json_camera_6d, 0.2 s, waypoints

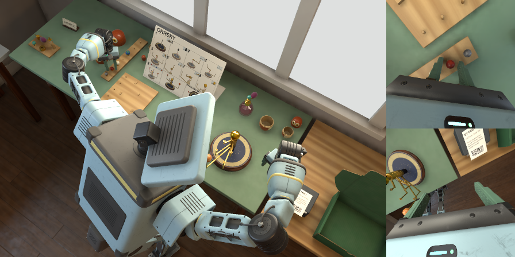R 323 180 1423, -3 48 88, 65 68 -35, 110. L -446 -333 1985, 3 65 76, -99 13 -8, 36. Base. Camera 1635, 2 -47 -88
{"right": {"position": [0.323, 0.180, 1.423], "rotation": [0.760, -0.560, 0.330, 0.649, 0.677, -0.348], "gripper": 0.110}, "left": {"position": [-0.446, -0.333, 1.985], "rotation": [0.153, 0.745, -0.649, -0.988, 0.135, -0.078], "gripper": 0.036}, "base": [0.000, 0.000, 0.000]}

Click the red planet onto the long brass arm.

{"right": {"position": [0.323, 0.180, 1.423], "rotation": [0.760, -0.560, 0.330, 0.649, 0.677, -0.348], "gripper": 0.110}, "left": {"position": [-0.446, -0.331, 1.988], "rotation": [0.152, 0.746, -0.648, -0.988, 0.134, -0.077], "gripper": 0.036}, "base": [0.000, 0.000, 0.000]}
